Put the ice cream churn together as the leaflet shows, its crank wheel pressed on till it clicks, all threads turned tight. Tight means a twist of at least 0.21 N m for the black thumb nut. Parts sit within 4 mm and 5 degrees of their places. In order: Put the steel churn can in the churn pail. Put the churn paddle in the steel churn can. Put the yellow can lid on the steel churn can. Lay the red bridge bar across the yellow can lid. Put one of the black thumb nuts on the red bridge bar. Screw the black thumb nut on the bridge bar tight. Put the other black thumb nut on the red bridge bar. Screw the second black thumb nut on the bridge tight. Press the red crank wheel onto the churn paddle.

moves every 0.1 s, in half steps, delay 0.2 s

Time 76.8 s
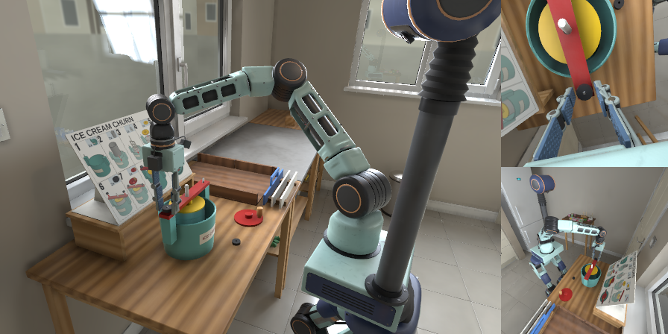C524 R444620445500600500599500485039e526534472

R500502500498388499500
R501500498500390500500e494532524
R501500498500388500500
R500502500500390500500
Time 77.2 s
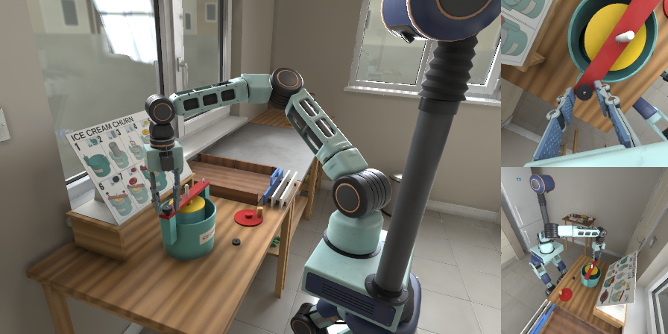C524 R444620445500600500577500564039e525542479

R500500500500388500500e491534520
R500500500500390500500
R500500500500398500500
R500500500500412500500e493528512
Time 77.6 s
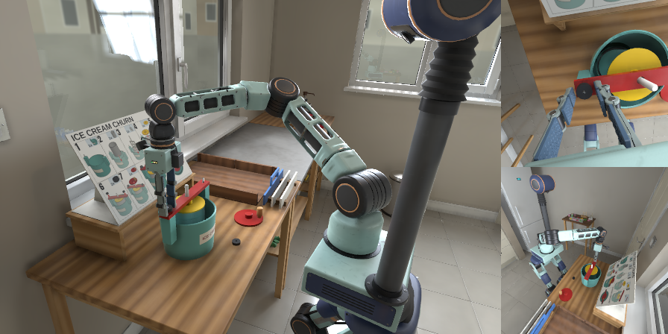C524 R444620445500600500504500600039e523549483

R500500500500446500500
hold
R501500498500498500500
R501500498500500500481
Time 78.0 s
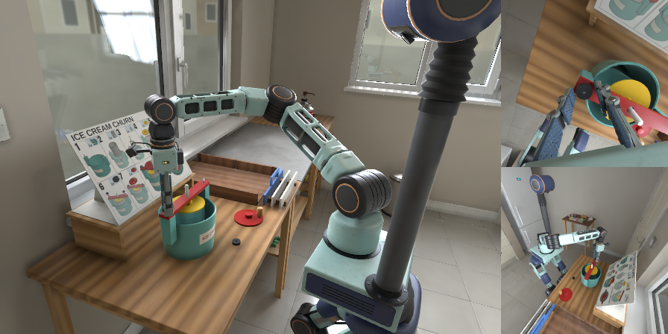C524 R444620445500600500463500593039e523553485

hold
hold
hold
hold
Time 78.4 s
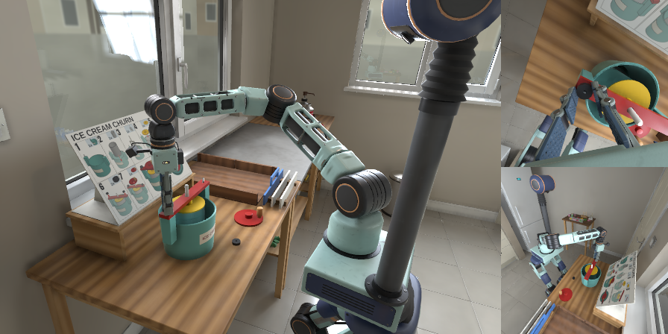C524 R444620445500600500463500593028e523553485

hold
R500500500500506500500
R500500500500538500490
R500500500500572500500
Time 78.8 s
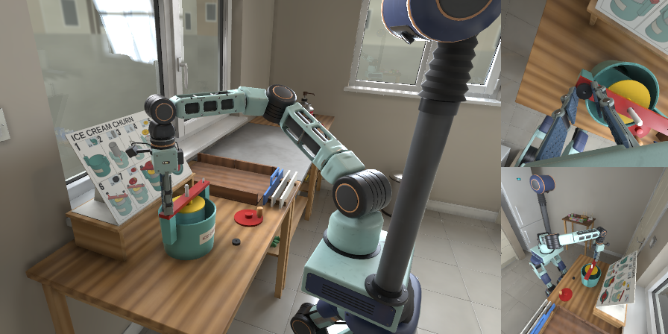C524 R444620445500600500465500594027e523552485

R500500500500596500500e505474487
R500500500500606500500
R500500500500610500500e507470483
R500500500500612500500
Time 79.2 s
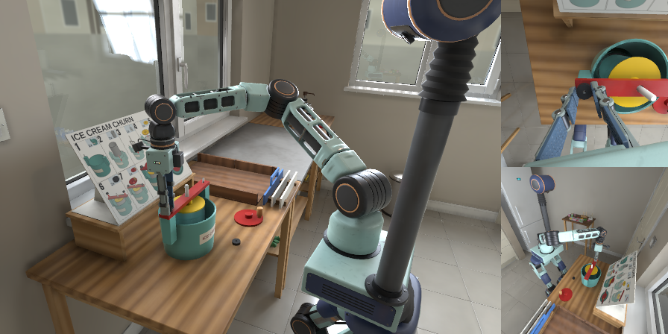C524 R444620445500600500529500596026e524547482

R499500502500614500500
R499500502502614501500e506468476
R501500503502610501500
R501500503500612500500
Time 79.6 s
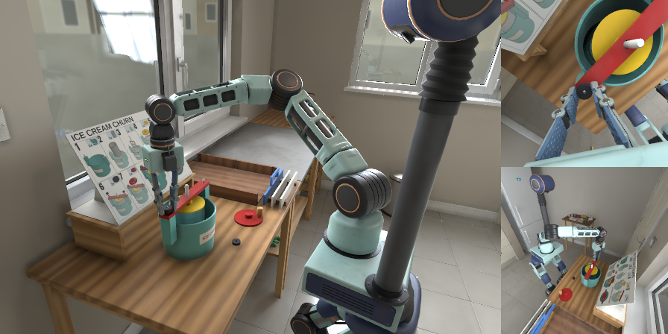C524 R444620445500600500590500543026e525540477

R501500503500612500500
R501500503500614500500e504470471
R501500503501614498500
R501500503501610498500
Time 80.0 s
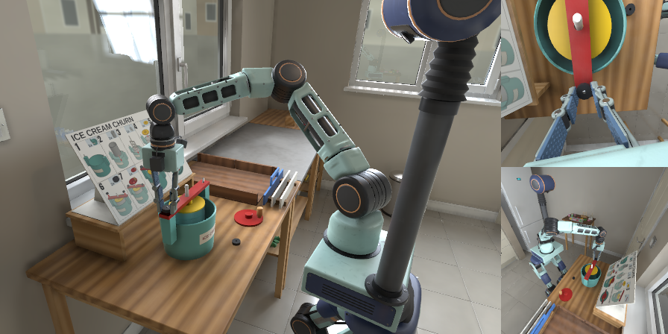C524 R444621445500600499592500462026e526533471

R503500503501610498500e503476468
R503500503501612498500
R504500502500610500500
R504500502500610500500e501480468
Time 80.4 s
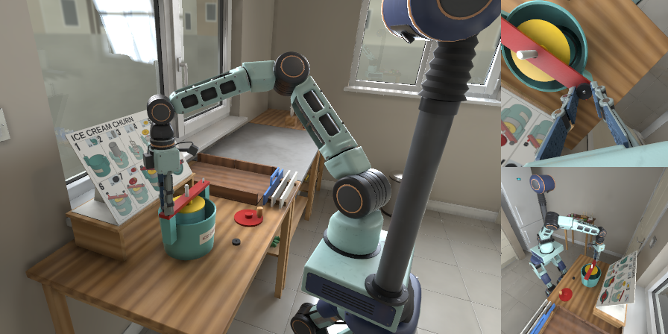C524 R444621445500600500534500406026e527527464

R504500502500614500500
R504500502500614500500
R502500501500612500500
R502500501498612499500e498488473
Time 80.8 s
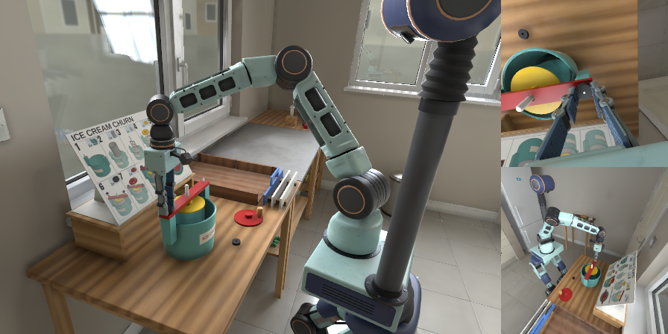C524 R444621445500600500453500412026e527523456

R502500501498612499500
R503500499500610500500
R503500499500612500500
R503500499500612500500e499490476
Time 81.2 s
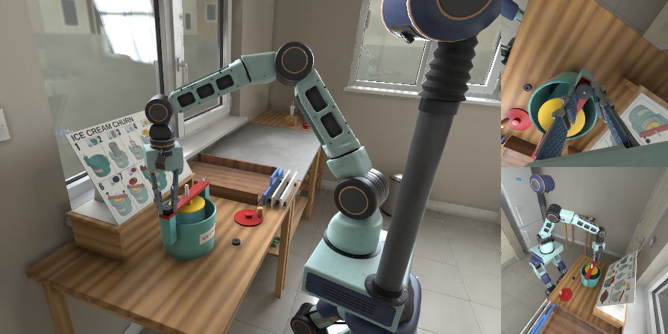C524 R444621445500600500403500475026e526520450

R503500499500610500500
R500500500500612500500
R500500500500612500500
R500500500500612500500
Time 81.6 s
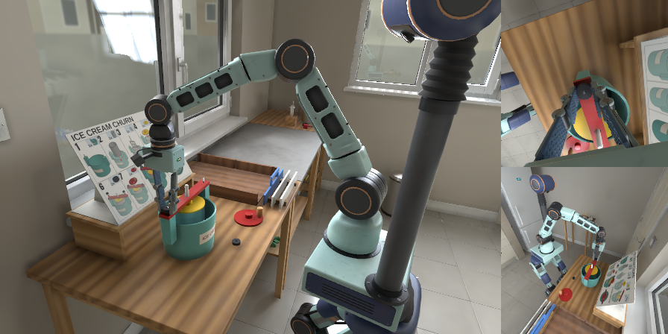C524 R444621445500600500416500555026e526518444

R500500500500602500500e499496482
R500500500500588500500
R500500500500552500500
R500500500500520500500
